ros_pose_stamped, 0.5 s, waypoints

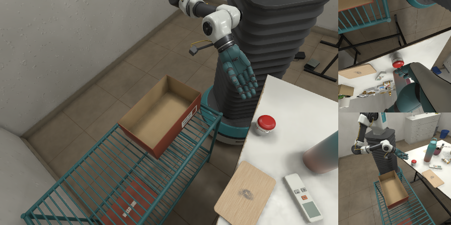R 420 -279 252, 100 4 -8, -8 51 -86, 96, tips 15 -12 123, 21 106 124, 4 106 125, -13 107 122, -28 104 102. Camera 774 -502 728, -54 -2 -84, 11 99 -10
pose: {position: {x: 0.4204, y: -0.2785, z: 0.2517}, orientation: {x: -0.374, y: 0.631, z: -0.325, w: 0.597}}
gripper: {position: 0.0960}
thumb: {thumb_x: 0.0150, thumb_y: -0.0121, thumb_z: 0.1231}
index: {index_x: 0.0211, index_y: 0.1057, index_z: 0.1242}
middle: {middle_x: 0.0040, middle_y: 0.1063, middle_z: 0.1253}
ring: {ring_x: -0.0125, ring_y: 0.1067, ring_z: 0.1216}
little: {little_x: -0.0281, little_y: 0.1044, little_z: 0.1022}

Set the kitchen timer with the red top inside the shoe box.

pose: {position: {x: 0.4320, y: -0.2383, z: 0.2173}, orientation: {x: -0.217, y: 0.836, z: -0.193, w: 0.466}}
thumb: {thumb_x: 0.0149, thumb_y: -0.0120, thumb_z: 0.1231}
index: {index_x: 0.0211, index_y: 0.1056, index_z: 0.1243}
ring: {ring_x: -0.0126, ring_y: 0.1067, ring_z: 0.1216}
